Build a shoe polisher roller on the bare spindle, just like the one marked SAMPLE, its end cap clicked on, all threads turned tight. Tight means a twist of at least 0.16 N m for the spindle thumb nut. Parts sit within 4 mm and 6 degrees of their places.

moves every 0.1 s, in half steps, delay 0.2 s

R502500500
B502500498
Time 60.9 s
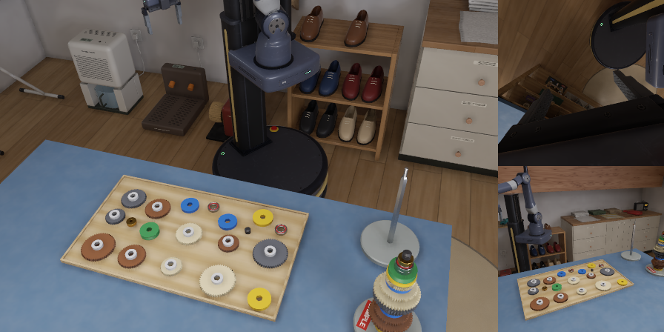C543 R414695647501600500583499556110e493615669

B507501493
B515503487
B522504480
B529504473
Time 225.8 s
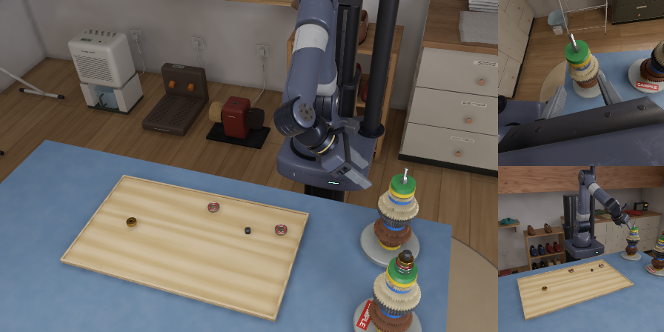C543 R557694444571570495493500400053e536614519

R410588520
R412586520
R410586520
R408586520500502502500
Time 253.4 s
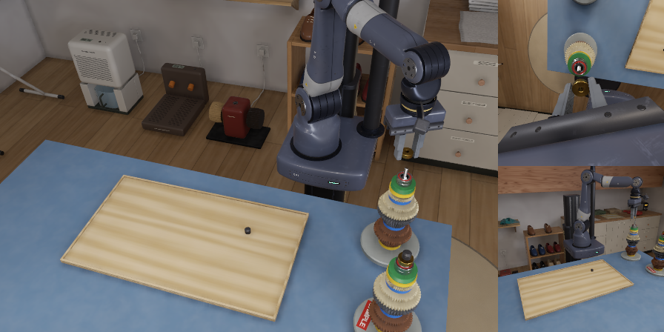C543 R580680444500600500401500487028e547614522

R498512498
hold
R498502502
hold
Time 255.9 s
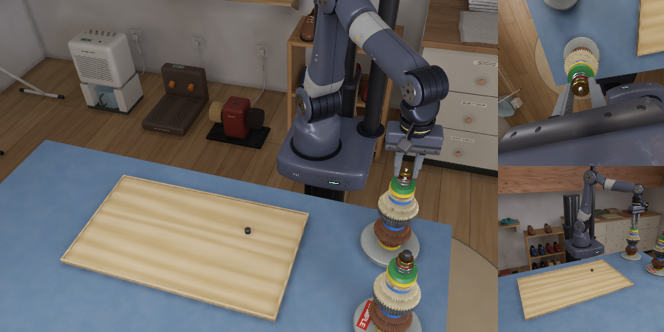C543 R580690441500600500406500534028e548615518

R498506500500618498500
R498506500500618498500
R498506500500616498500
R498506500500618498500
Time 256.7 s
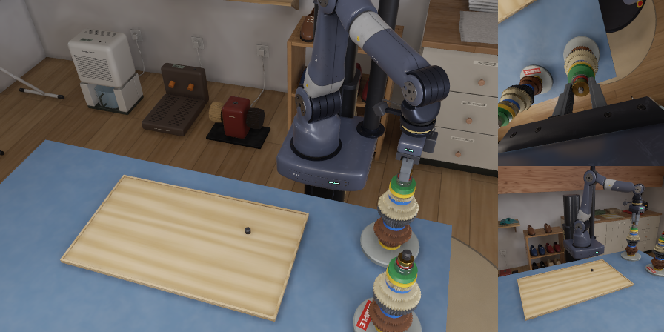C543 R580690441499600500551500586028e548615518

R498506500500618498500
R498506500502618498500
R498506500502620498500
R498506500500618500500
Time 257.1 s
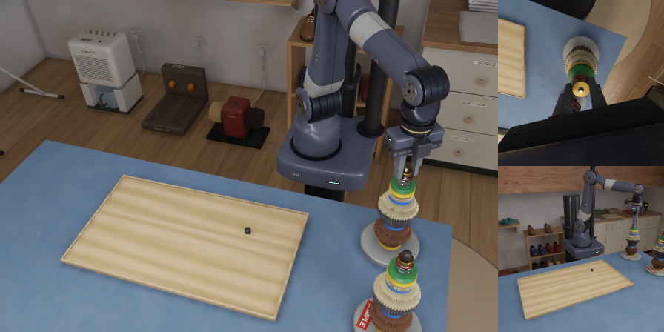C543 R580690441500600500599501515028e548615518

R498506500500616500500
R498506500500616498500
R498506500500618498500
R498506500500620498500
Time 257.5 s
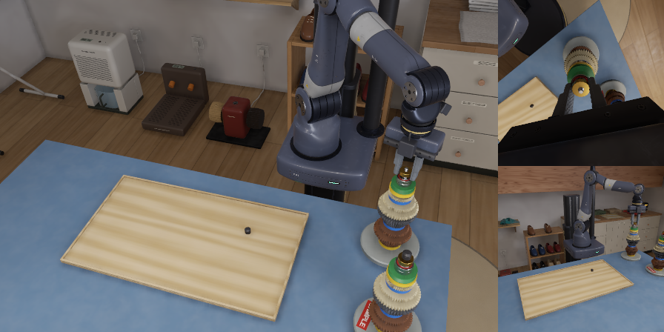C543 R580690441499600500574501433028e549615517

R498506500500620498500
R498506500500618498500
R498506500500618498500
R498506500500618500500
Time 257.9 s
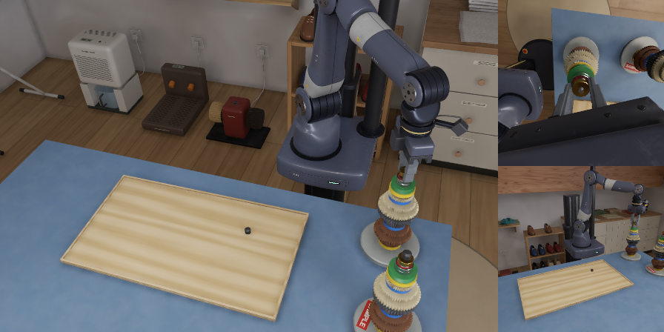C543 R580690441500600501494501400028e549615517

R498506500500612500500
R498506500500570500500
R498506500500524500500
hold
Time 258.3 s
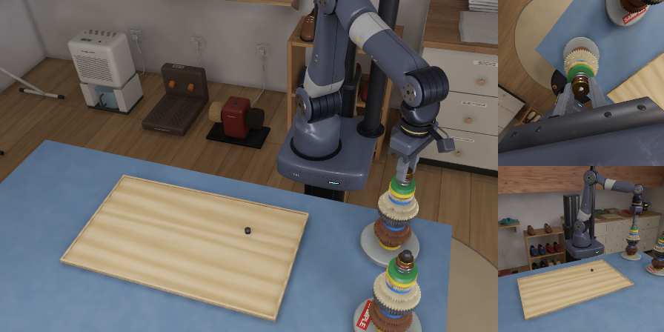C543 R580690441500600500423500436028e548615517

hold
R498506500500500500510
hold
hold
hold
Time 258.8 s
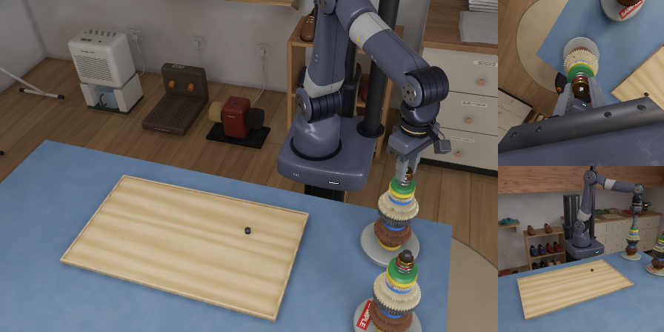C543 R580690441500600500421500439028e548615517

R498500502500474500500
R498500502500428500500
R498500502500394500500
R498500502500384500500
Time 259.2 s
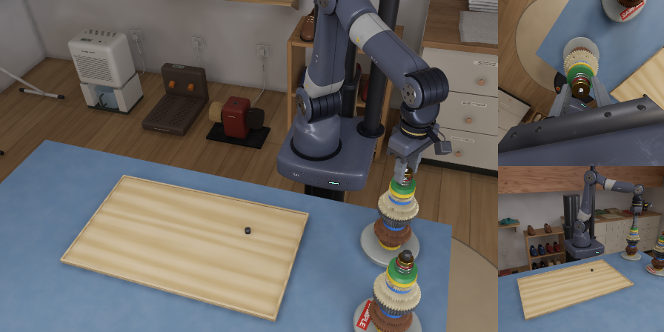C543 R580691441500600500426500433038e549615517

R498500500500384500500
R498502500500386500500
R498502502500384500500
R498500502498382500500
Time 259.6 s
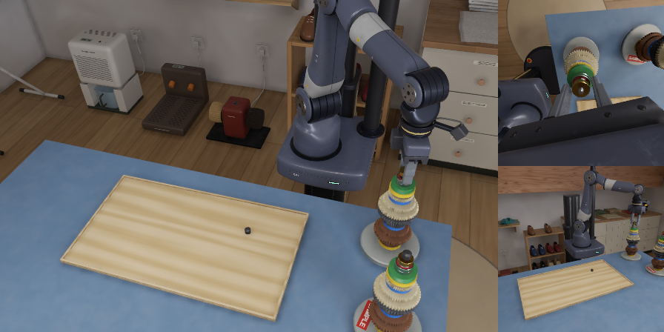C543 R580690441500600501500501400038e549615517

R498500502498382500500
R498500500500382502500
R498500500500384502500
R498502500500384500500
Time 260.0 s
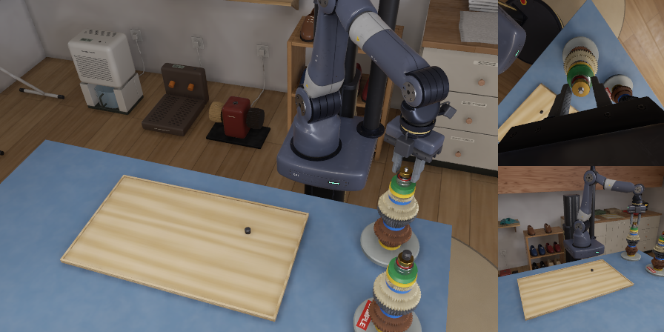C543 R580690441500600500577500437038e548615518

R498500502500384500500
R498500502500384502500
R498500500498384500500
R498502500500384500500
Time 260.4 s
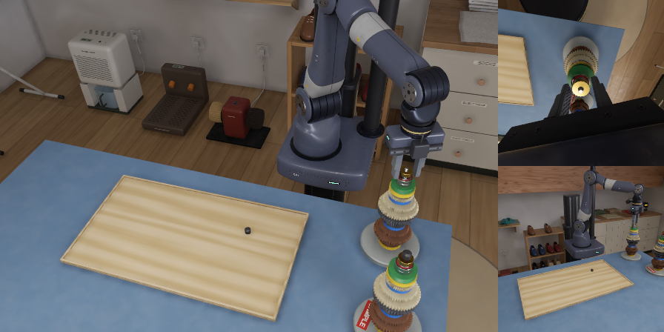C543 R580690441500600500598500520038e549615517

R498500502500384502500
R498500502500384502500
R498500500500384500500
R498502500500382500500
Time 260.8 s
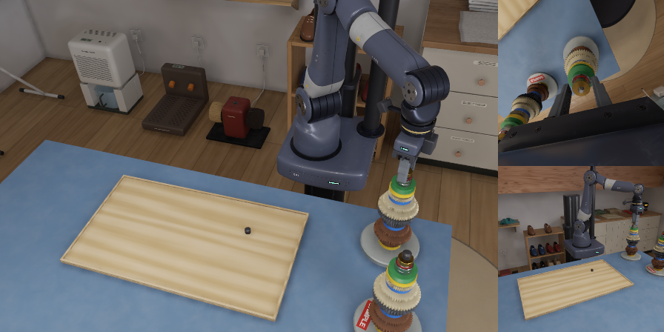C543 R580690441500600500547500588038e549615518

R498502500498384500500
R498500502498384500500
R498500502500384500500
R498500502500384502500
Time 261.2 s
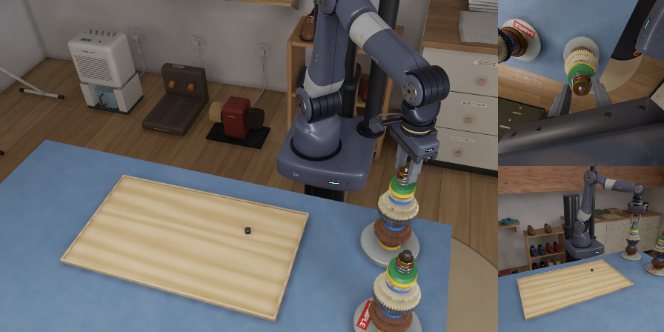C543 R580690441500600500461500592038e548615518

R498500500500384500500
R498500502500384500500
R498502500498412500462
R498502500498458500500
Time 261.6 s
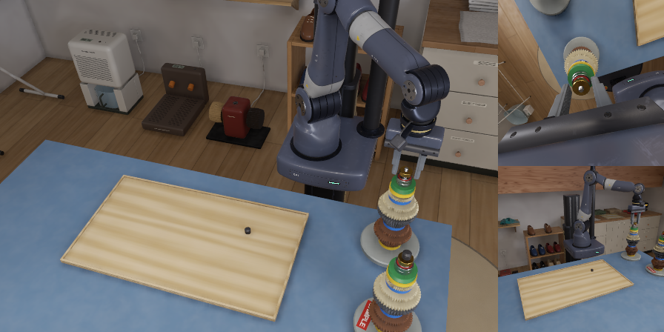C543 R580689441500600500404500527038e548615518

hold
R498500502
hold
hold
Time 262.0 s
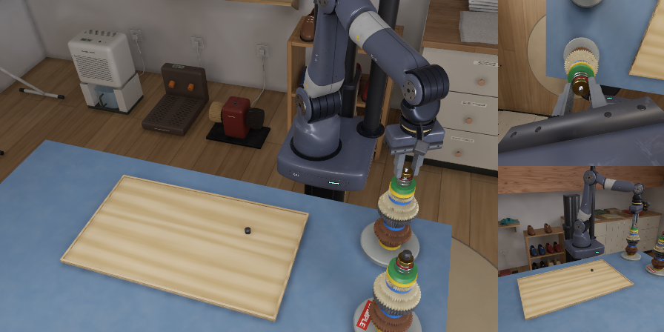C543 R580689441500600500401500487028e548615518

R498500502500526500500
R498502502500574500500
R498502502500606498500
R498502502500614498500
R498502502502616498500
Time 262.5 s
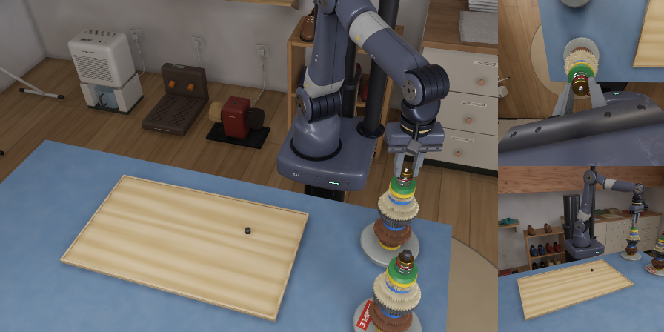C543 R580689441500600500401500514028e548615518

R498502502502616498500
R500502502500616498500
R500502502500618498500
R500502500500616498500
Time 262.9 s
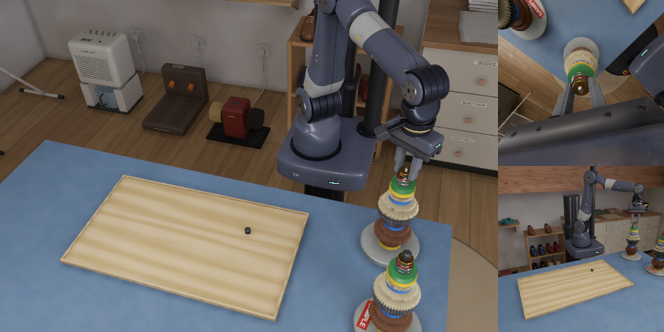C543 R580689441500600500446500584028e548615518

R500502500500616498500
R500502500500618498500
R500502500498616498500
R500502500498616498500
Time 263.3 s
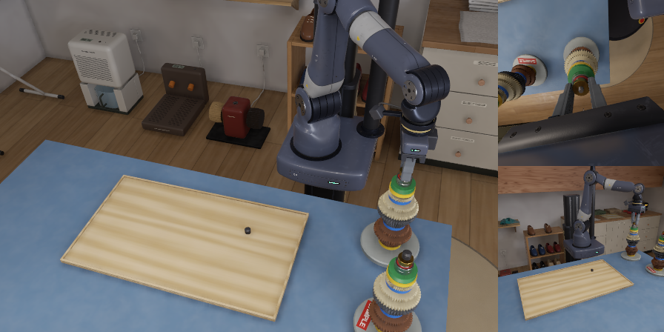C543 R580689441499600500532500595028e548615518

R500502500500616498500
R500502500500616498500
R498502500500616498500
R498502500500618498500
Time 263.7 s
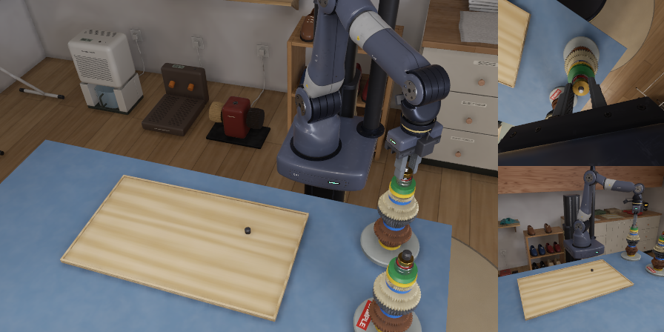C543 R580689441499600500594501535028e549615518

R498502500500618498500
R498502500500616498500
R498502500500616498500
R498502500500618498500
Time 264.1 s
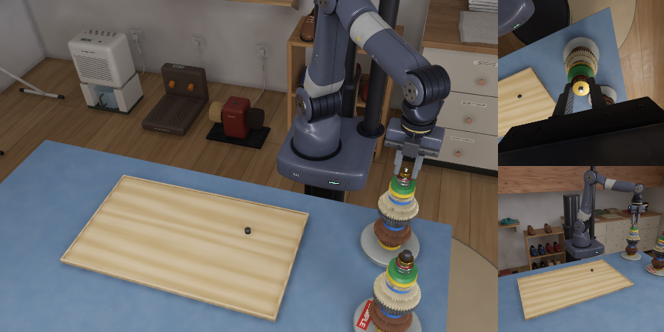C543 R580690441499600501587501450028e549615517

R498502500500616498500
R498502500498616498500
R498502500498616500500
R498502500500616500500
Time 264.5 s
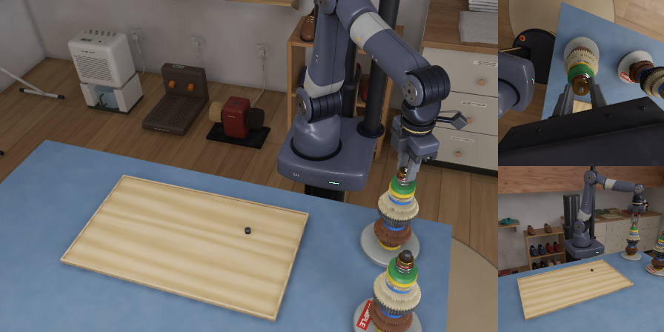C543 R580690441500600501516501401028e549615517

R498502500500616498500
R498502500500590500500
R498502502500544500500
hold
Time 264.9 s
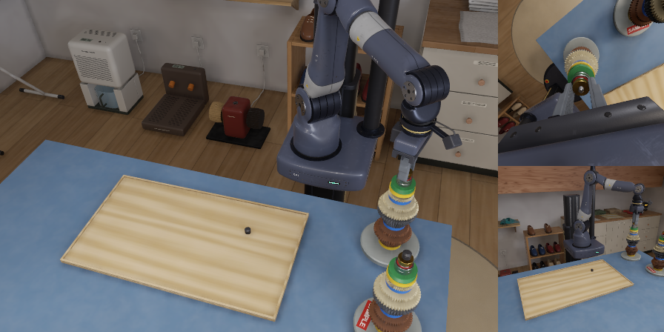C543 R580690441500600500434501425028e548615517

hold
R498502502500500500510
hold
hold
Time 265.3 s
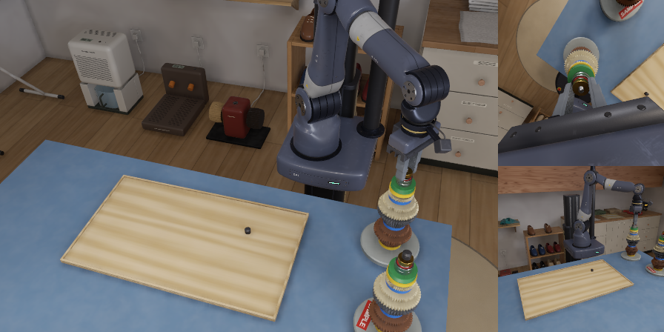C543 R580690441500600500421500439028e548615518

hold
R498500500500492500500
R498500500500450500500
R498502500500406500500
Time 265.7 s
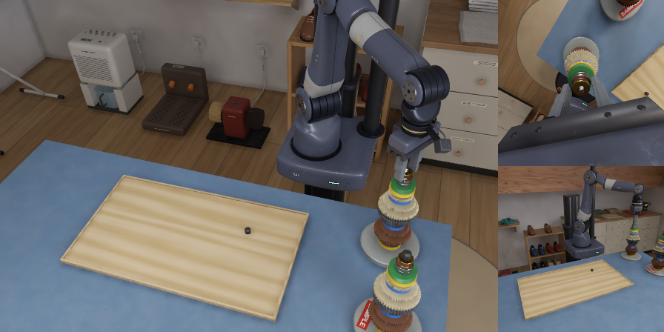C543 R580690441500600500421500439038e548615518

R498502502500388500500
R498502502500386500500
R498502502498384500500
R498502500498382500500
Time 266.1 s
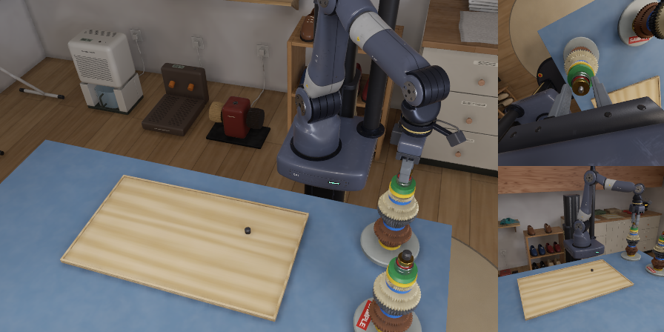C543 R580690441500600501468501405038e549615517

R496500501500384500500
R496502501500384502500
R498502502500384502500
R500502502500384500500
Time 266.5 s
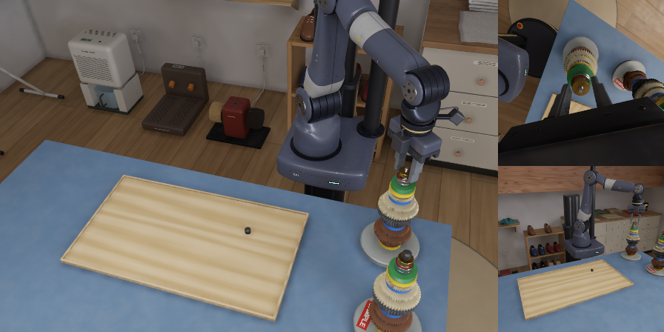C543 R580690441500600500553500415038e548615518

R498500500500384500500
R498500500500384500500
R498502502500384500500
R498502502498384502500
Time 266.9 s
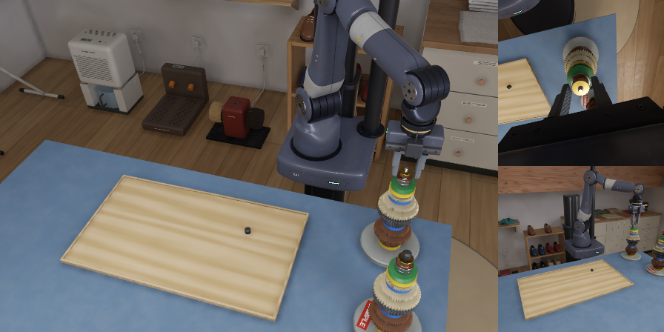C543 R580690441500600500599500487038e548615518

R498502500498382502500
R498502500500384500500
R498502500500384500500
R498502502500382502500
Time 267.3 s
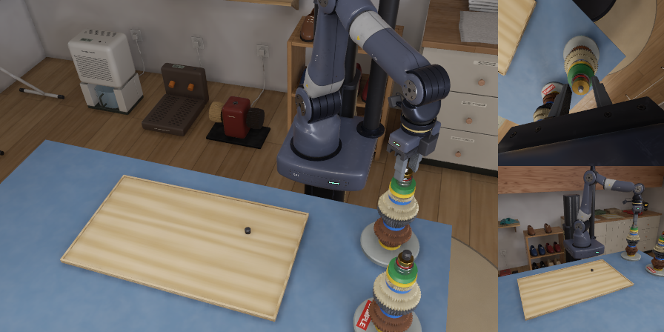C543 R580689441499600499573501569038e548615518

R498502502500384502500
R498502502500386500500
R498500500498384500500
R498500500498384500500
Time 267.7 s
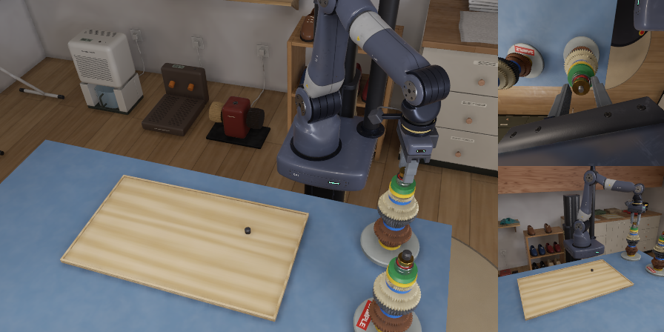C543 R580690441500600500492500600038e548615518

R498502502500384500500
R498502502500384502500
R498502502500384502500
R498502502500390500463
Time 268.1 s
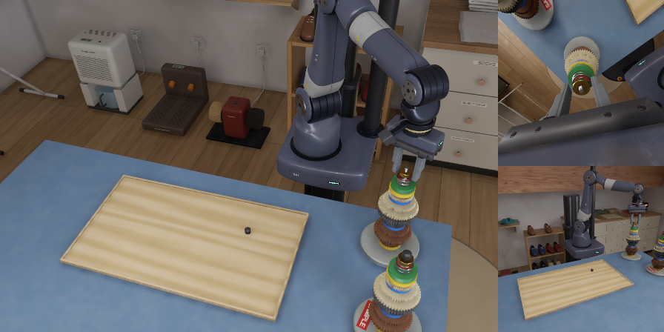C543 R580690441500600500418500558038e548615518

R498502500500432498500
hold
R498502500498496500500
R498502500498508500500
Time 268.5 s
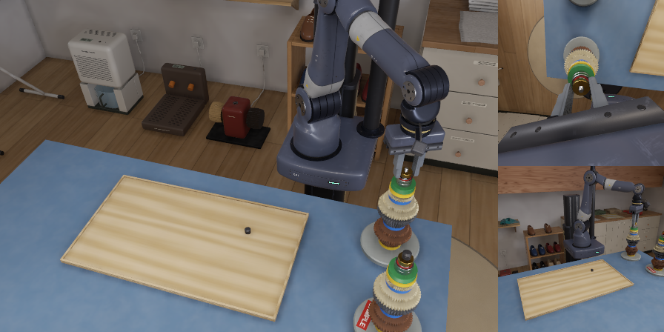C543 R580690441501600500401501488028e548615518

R498502500500550500500
R498502500500594500500
R498502500500612498500
R498502500500616498500
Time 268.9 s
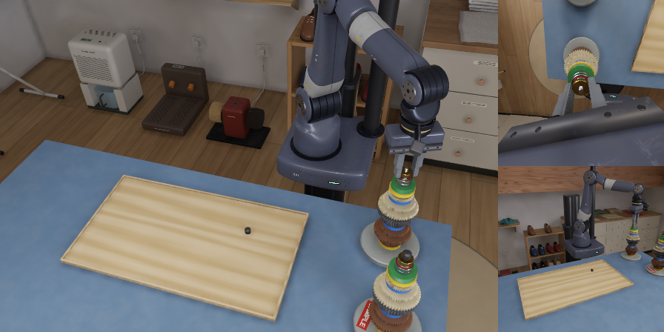C543 R580690441500600500400500503028e548615518

R498502500500616498500
R498502500500616498500
R498502500500616498500
R498502500500616498500
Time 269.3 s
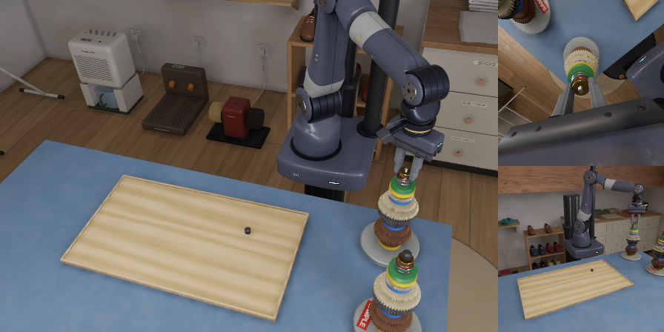C543 R580690441500600500438500578027e548615518

R498502500500618498500
R498502500500616498500
R498502500500616498500
R498502500500616498500
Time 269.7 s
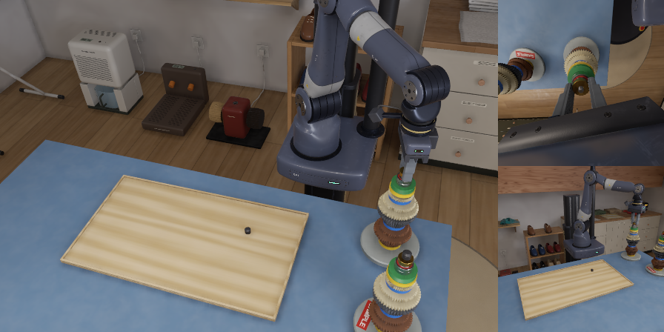C543 R580690441499600500521500598027e549615518

R498502500500616498500
R498502500500616498500
R498502500500616498500
R498502500500616498500
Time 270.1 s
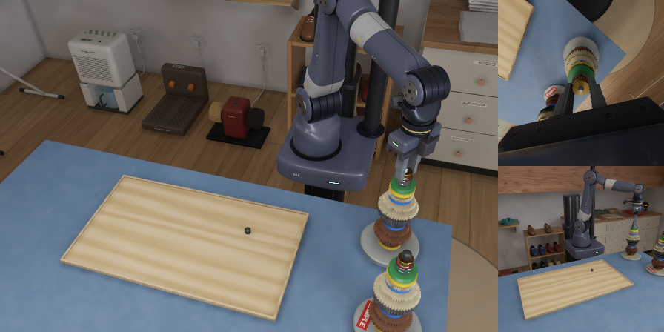C543 R580690441499600500589500545027e549615517

R498502500498616498500
R498502500498616498500
R498502500500618498500
R498502500500618498500
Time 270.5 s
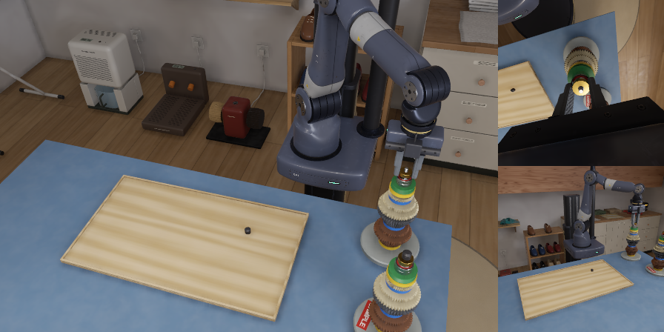C543 R580690441499600501592501460028e549615517

R498502500500618498500
R498502500500616498500
R498502500500616498500
R498502500500618498500
